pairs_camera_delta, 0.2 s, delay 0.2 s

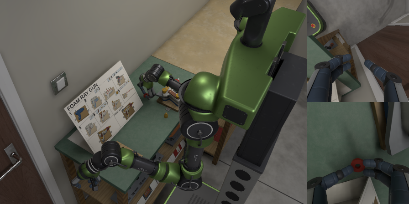R -43 -39 1751, -4 68 73, 67 56 -49, 19, tips 0 -18 129, 12 19 131, -12 18 130. L -284 342 1236, -28 63 72, -89 11 -45, 30, tips 0 24 146, 12 -24 146, -12 -23 146. Base. Camera 1281, 3 -68 -73

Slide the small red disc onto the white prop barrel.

R: position x=+4 y=-23 z=-9 rotation rx=-10.9 ry=+5.1 rz=+22.8 grip=-3 thumb thumb_x=+0 thumb_y=+2 thumb_z=+0 index index_x=+0 index_y=-1 index_z=-1 middle middle_x=+0 middle_y=+0 middle_z=+0 | L: position x=+0 y=+0 z=+0 grip=+1 thumb thumb_x=+0 thumb_y=+0 thumb_z=+0 index index_x=+0 index_y=-1 index_z=+0 middle middle_x=+0 middle_y=+0 middle_z=+0 | base forward=+0 left=+0 turn_left=+0.0
